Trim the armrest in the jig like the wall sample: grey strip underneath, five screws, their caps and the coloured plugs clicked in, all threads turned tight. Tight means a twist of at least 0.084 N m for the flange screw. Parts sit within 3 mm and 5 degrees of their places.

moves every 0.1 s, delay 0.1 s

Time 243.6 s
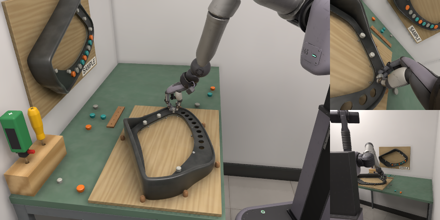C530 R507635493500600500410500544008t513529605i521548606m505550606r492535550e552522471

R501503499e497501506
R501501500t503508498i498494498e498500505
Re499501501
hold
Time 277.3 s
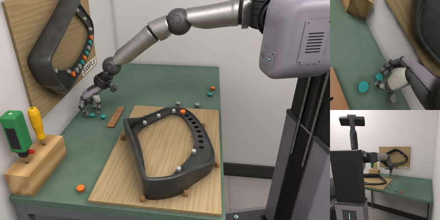C530 R427640496500600500402500479026t512520605i520559605m505559605r492534556e512556504

hold
hold
R501499500
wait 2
Rt500506500i500496500m500495500
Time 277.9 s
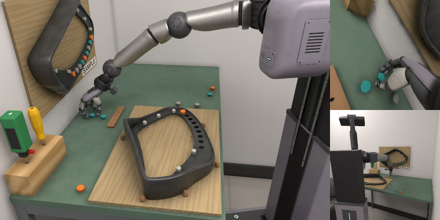C530 R427642496500600500402500479026t512520605i520559605m505559605r492534556e512559504

hold
Rt500506500i500496500
Rt500506500i500495500m500495500
Rt500501499m500500499
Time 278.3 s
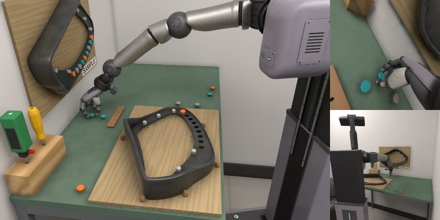C530 R427642496500600500402500479018t512525605i520555605m505555605r492534556e512559504

Rt500502499i500499500m500499500
Rt501507498i499499499m500498499r500500499
Rt501511497i499498499m500496499r500500497
Rt501508498
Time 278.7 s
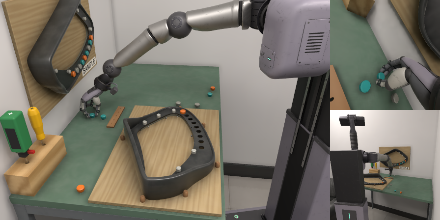C530 R427642496500600500402500479017t512525605i520554605m505555605r492534555e512559504

hold
R503495499r500500498
R506488498500498500500r500500498
R518483498500495500500
